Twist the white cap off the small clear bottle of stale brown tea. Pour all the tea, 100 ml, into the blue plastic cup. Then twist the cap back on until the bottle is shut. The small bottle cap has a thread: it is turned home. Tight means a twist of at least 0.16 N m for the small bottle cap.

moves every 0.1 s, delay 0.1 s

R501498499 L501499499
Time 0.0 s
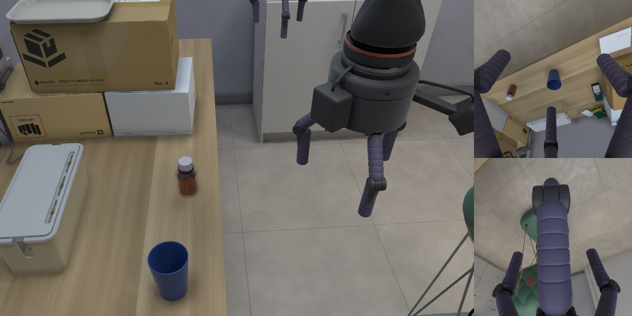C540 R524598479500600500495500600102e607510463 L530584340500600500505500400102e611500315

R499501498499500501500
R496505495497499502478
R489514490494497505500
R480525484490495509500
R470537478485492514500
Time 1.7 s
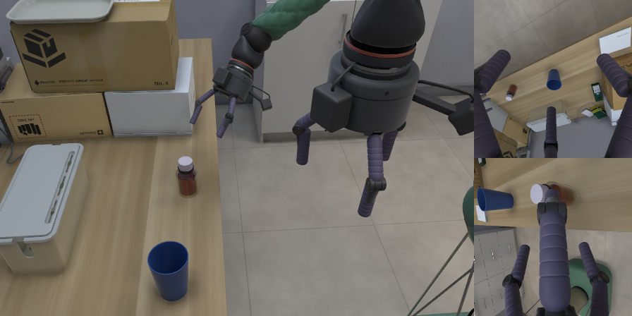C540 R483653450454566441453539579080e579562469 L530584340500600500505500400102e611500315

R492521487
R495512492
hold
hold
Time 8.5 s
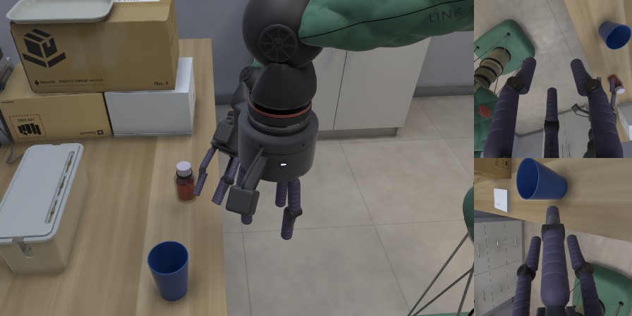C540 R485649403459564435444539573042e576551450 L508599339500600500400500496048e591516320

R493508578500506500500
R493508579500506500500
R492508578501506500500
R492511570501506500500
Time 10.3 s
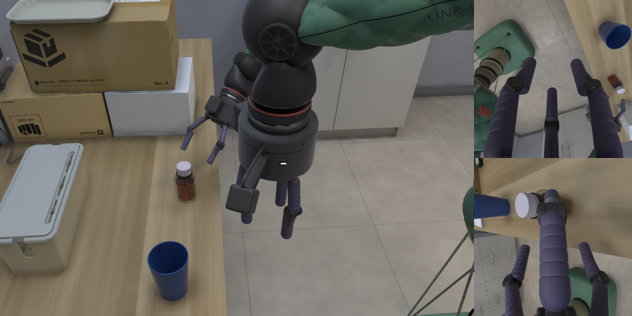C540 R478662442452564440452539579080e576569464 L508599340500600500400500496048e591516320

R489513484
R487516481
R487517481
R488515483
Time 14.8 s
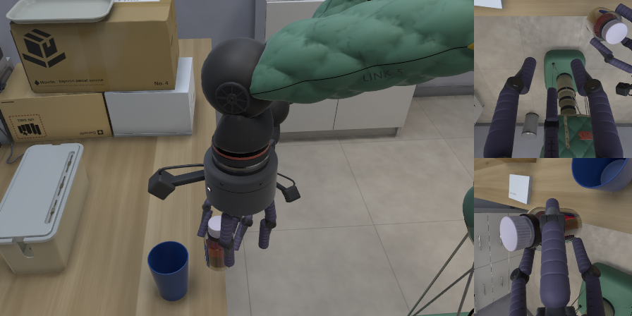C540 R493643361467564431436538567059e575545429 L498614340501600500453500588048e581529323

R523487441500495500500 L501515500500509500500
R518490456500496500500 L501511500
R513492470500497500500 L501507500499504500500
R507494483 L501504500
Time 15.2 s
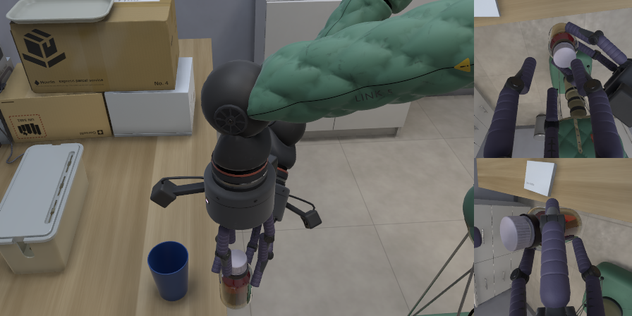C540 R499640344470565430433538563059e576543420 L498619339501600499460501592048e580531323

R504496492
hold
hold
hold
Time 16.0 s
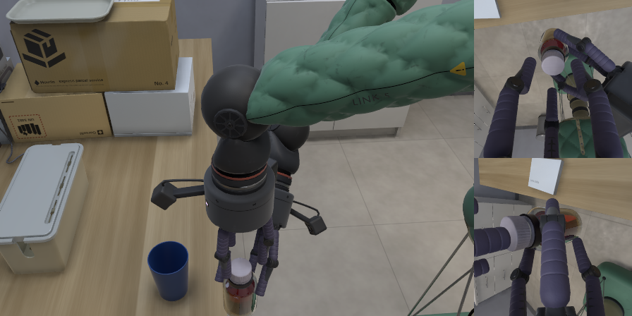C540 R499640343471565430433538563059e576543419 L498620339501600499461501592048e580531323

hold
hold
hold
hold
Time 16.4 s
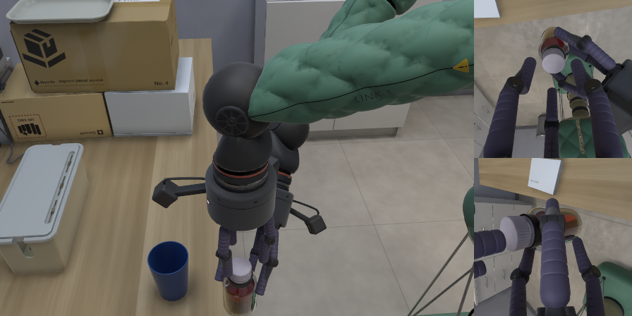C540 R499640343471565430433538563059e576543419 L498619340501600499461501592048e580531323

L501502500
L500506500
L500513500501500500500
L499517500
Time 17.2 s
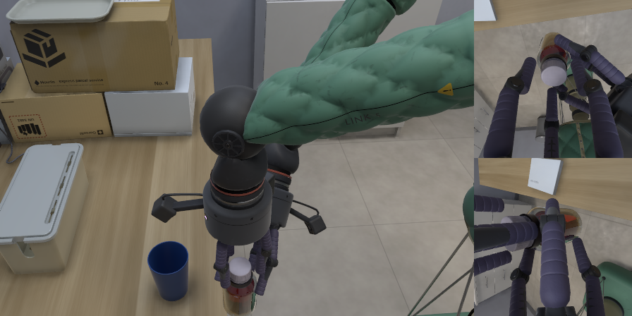C540 R499640343471565430433538563059e576543419 L497626340501600500461500592048e578535323

hold
L502500500500500500460
L502499500500500500460
L502499500500500500460
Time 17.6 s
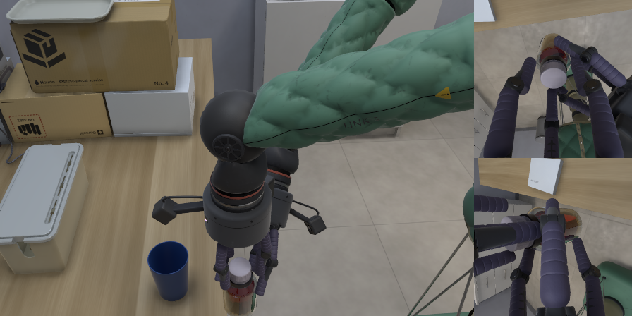C540 R499640343471565429433539563059e576543419 L497626340501600500461500592048e578535323

hold
L501498501500500501461
hold
L500498500500499501500
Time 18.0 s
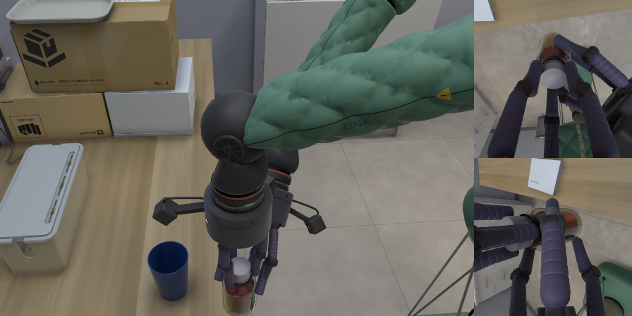C540 R499640343470565430433538563059e576543419 L498627340501600500461500592032e578535323

L501498500500494500500
L501498500500486500500
L500498500500473500500
L500498500499460501500
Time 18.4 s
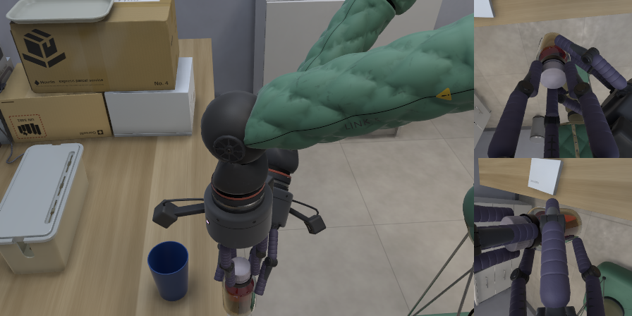C540 R499640343471565429432539563059e575543419 L498627340501600500451500587031e578535323

L500498500499446501500
L500497500499435501500
R502498501500500501500 L500497500499429501500
L500497500499426500500
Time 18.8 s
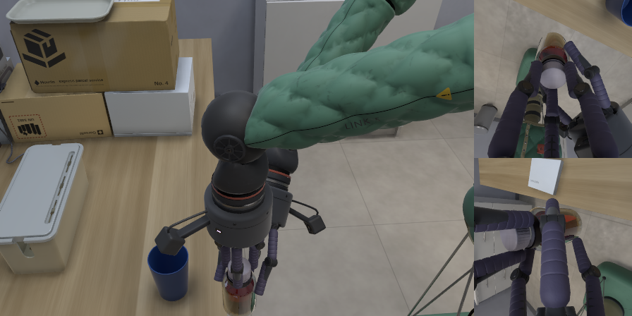C540 R499640343471565429433539563059e576543419 L498627340501600500409501542031e578535323

L500497500500425500500
L500497500500424500500
L500497500499424500500
L501497500499424500500
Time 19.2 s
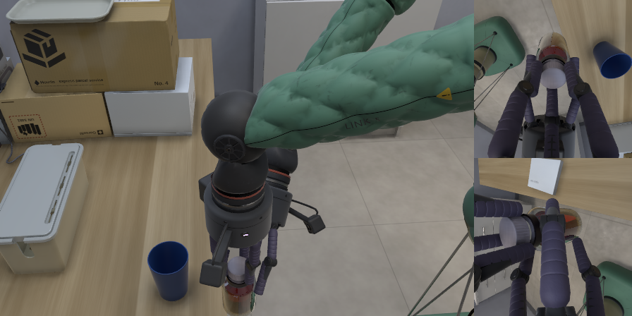C540 R499640343471565430433539563059e575543419 L498627340501600500406501465031e579535323

L501497500499425500500
L500497500500425500500
L500497500500425500500
L500497500500424500500
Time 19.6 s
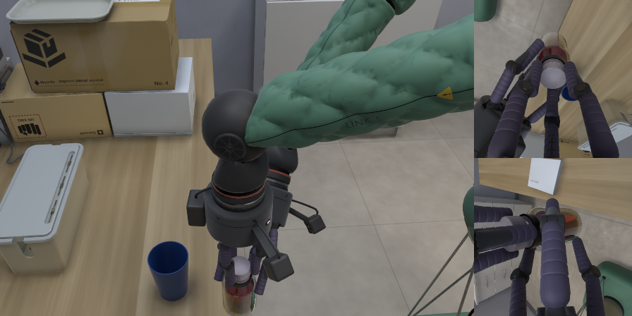C540 R499639343471565430433538563059e575543419 L498626340501600500459500409031e579535323

R503499500 L500498500500424500500
L500498500500424500500
L500497500500424500500
L500497500500424500500
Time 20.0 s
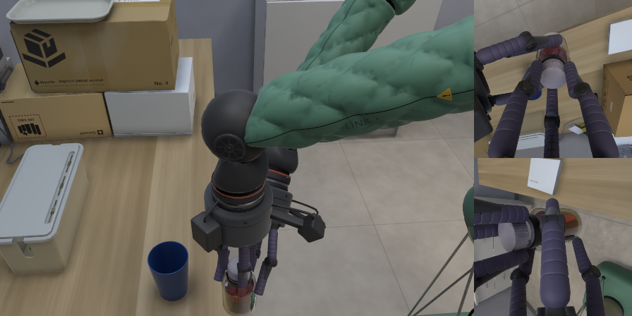C540 R499640343471565430433538563059e575543419 L498626340501600500538500407031e579536324

L500497500500424501500
L500497500500425501500
L500497500500425501500
L500497500500425500500
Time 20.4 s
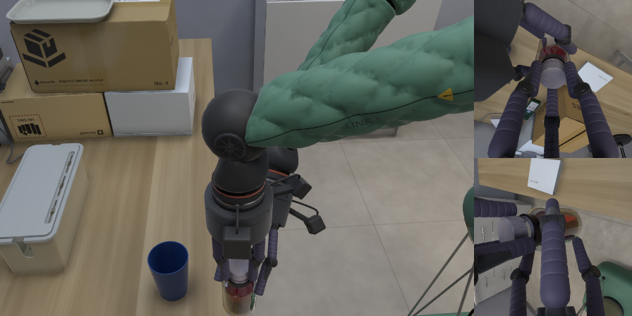C540 R499640343471565430432538563059e576543419 L498626340501600500593499462031e579536324

L500497500500424500500
L500497500500425501500
L500496500499431501500
L500496500499439501500
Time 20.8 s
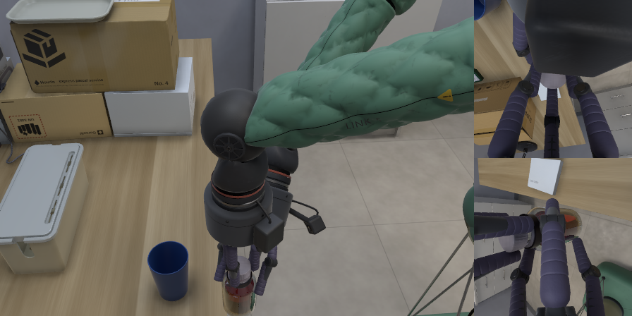C540 R499640343471565430432538563059e576543419 L498626340501600500592499539031e579536324

L500495500500452501500
L500494500500464501500
L500494500500478501500
hold
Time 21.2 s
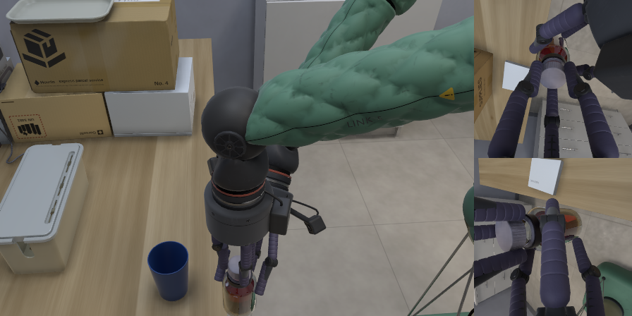C540 R499640343471565429432538563059e576543419 L498625340501600500567500575031e580536324

L500497500500495500500
hold
hold
hold
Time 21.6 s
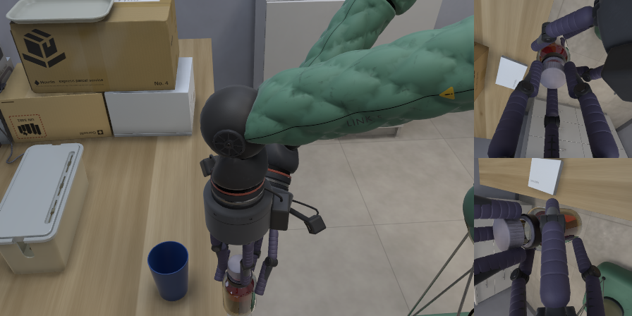C540 R499640343471565429432538563059e576543419 L498625340501600500563499577031e579536324

L501492500
L501487500
L501479500
L500473500
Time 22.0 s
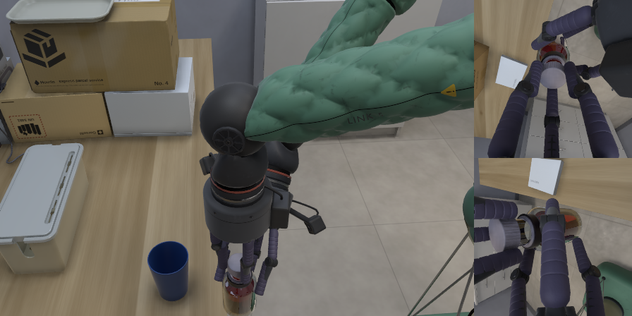C540 R500640343471565429432538563059e576543419 L497623339501600500563500578031e580535324

R499498503499501499500 L501474501
R497498505498503496500 L501477501
R492499509495506491500 L502485501
R488500513493508487500
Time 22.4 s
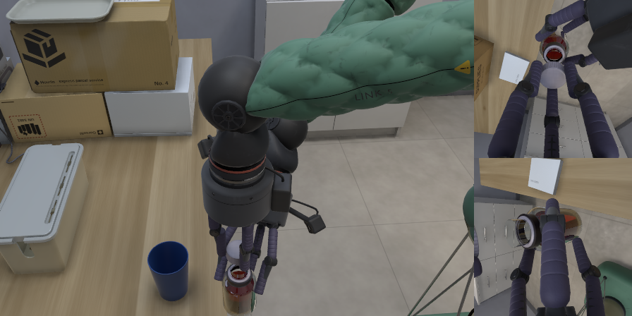C540 R499640344472564429435542564059e575543419 L497616340501600500563500578031e581533324

R482501518491512482500
R478502522489514477500
R475502525488516474500
R474502527487517473500
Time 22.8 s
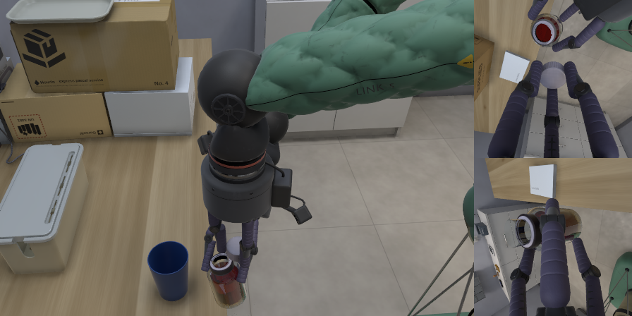C540 R492641350476562425455561565059e571548423 L497615340501600500563500578031e581532324

R474503527487517473500
R474502526487517473500
R477502524488516475500
R480501521489514479500
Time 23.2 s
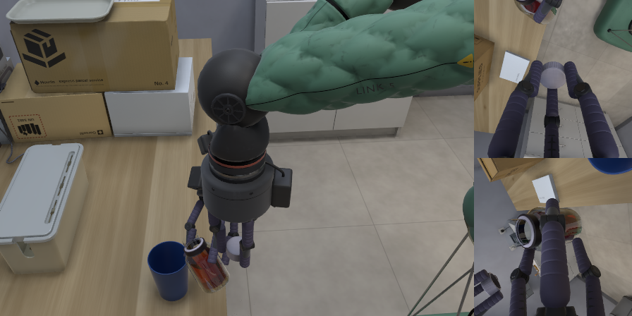C540 R484642358479558421487579561059e567557427 L497615340501600500563500578031e581532324

R486500515492510484500
R490500511494507489500
hold
hold
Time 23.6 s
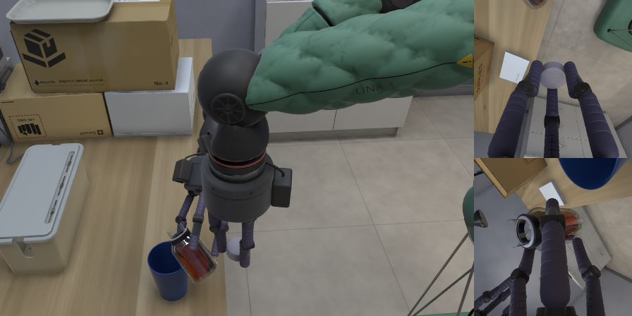C540 R480643363480554418505584554059e565563428 L497615340501600500563500578031e581532324

hold
hold
hold
R501499500499502498500
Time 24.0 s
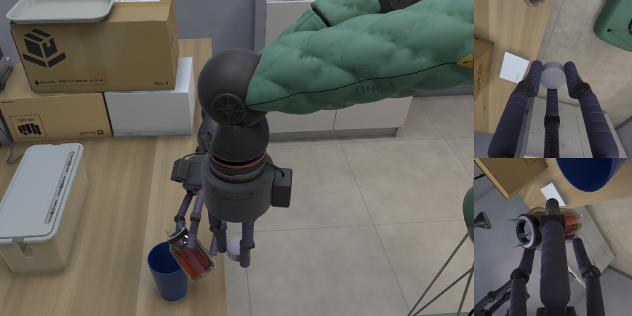C540 R480643363480554418506584554059e565563429 L497615340501600500563500577031e581532324

R501501499498503496500
R501504497496506491500
R500506496494509487500
R500506495492511482500
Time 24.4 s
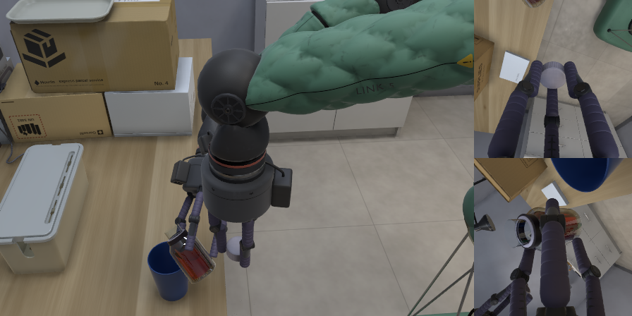C540 R479644362480553417515585551059e565565428 L497615340501600500563500578031e581532324

R499505494490513480500
R500503494490513479500
R500500494490513480500
R500498495491511481500
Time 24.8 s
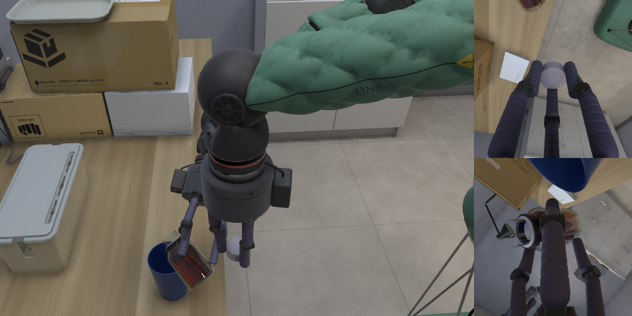C540 R479646360479548415542583536059e564569428 L497615340501600500563500578031e581532324

R499496496491510483500
R500496496492509485500
R500496497493508486500
R500496497494507487500
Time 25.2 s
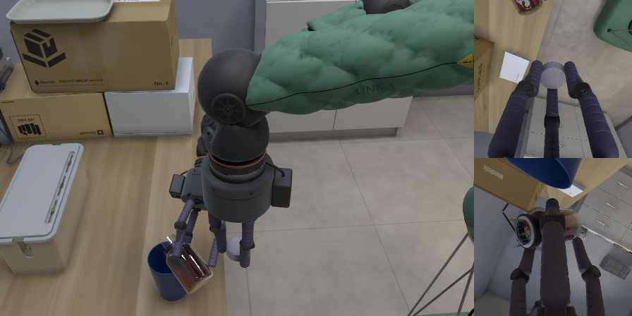C540 R478646359478544413559577524059e564571427 L497615340501600500563500578031e581532324

R500496497494506488500
R500497497494506489500
R500498497494506489500
R500499498494505489500
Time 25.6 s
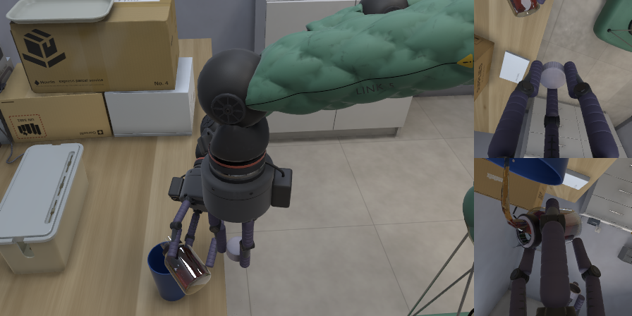C540 R478646358478541411569571515059e564572427 L497615340501600500563500578031e581532324

R500498498494505489500
R500498499495505489500
R499498499495505489500
R499498499495505489500
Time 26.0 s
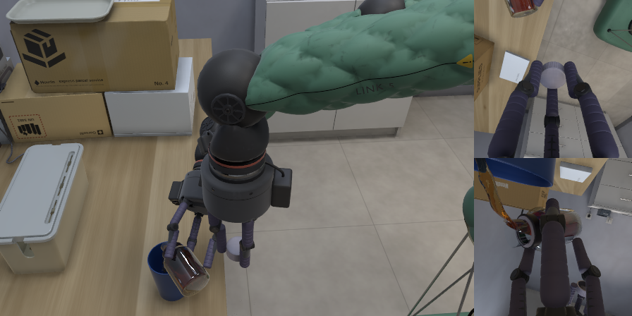C540 R477646357478538410577564509059e564575427 L497615340501600500563500578031e581532324

R498498500494505490500
R498497500494505490500
R498497501494505490500
R498496501494504489500
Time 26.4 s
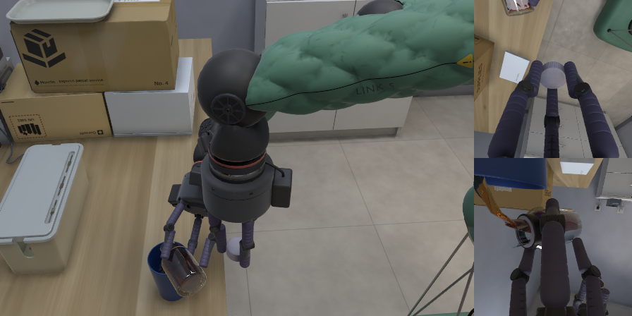C540 R476646357478535409584555501059e563577426 L497615340501600500563500578031e581532324

R498495502494504489500
R497495502493504488500
R497494502493505487500
R496493502492505486500
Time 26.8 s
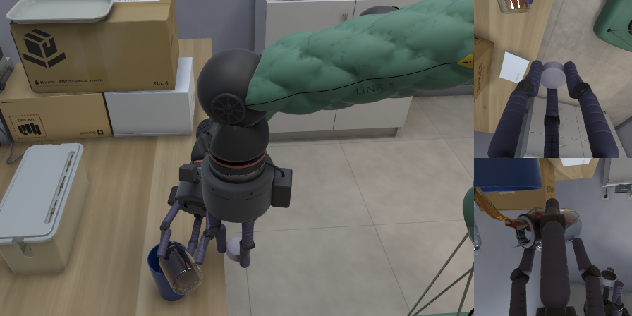C540 R475645358478531408590543493059e563580426 L497615340501600500563500578031e581532324

R496492502492505486500
R496492503491505485500
R495492504491505484500
R495493505490505483500
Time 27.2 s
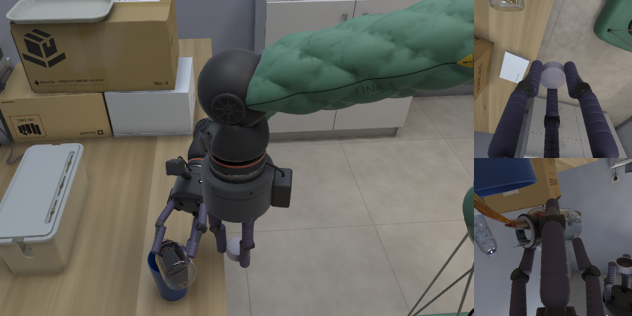C540 R473643359477527406595527485059e563584426 L497615340501600500563500578031e581532324

R494491506489505482500
R495492506489505482500
R495493507490504484500
R497494506492503487500
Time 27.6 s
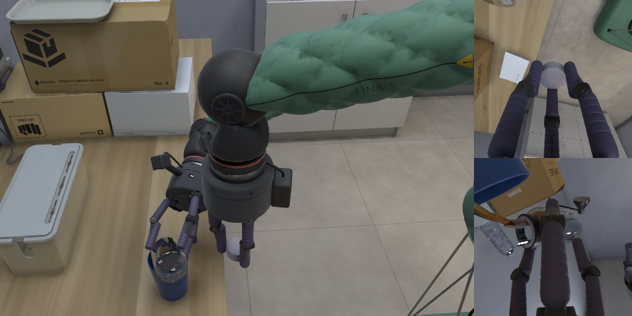C540 R470641361477519405597505477059e564591425 L497615340501600500563500578031e581532324

R499495504494502491500
R501496502496502495500
hold
hold
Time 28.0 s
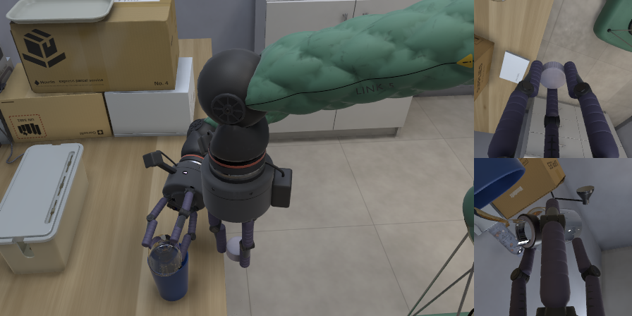C540 R469641362476516404597498476059e565596425 L497615340501600500563500578031e581532324

hold
R504497500
hold
hold
